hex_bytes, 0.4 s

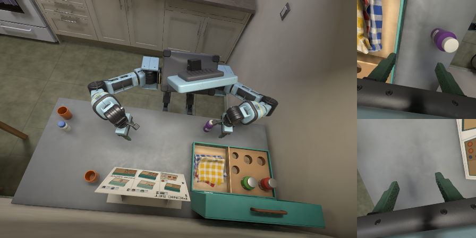R -141 927 347, 24 97 -2, -15 1 -99, 72. L 386 940 393, 0 100 0, 6 0 100, 78. Base. Camera 1111, 12 90 43, 99 -13 0

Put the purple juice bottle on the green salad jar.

800800800800800800584943A828458027FA81550A800800800
